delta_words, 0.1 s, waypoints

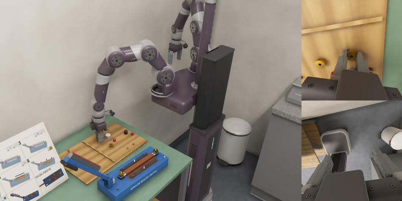R 206 875 2012, 0 100 0, 63 0 77, 94. L -233 1097 1399, 0 100 0, -52 0 85, 22. Base. Camera 1127, 2 51 86, 100 -5 0

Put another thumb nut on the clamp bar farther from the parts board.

R right 0 tipaway 0 L right 3 up 8 near 3 tipaway 0 close 5 B500500499
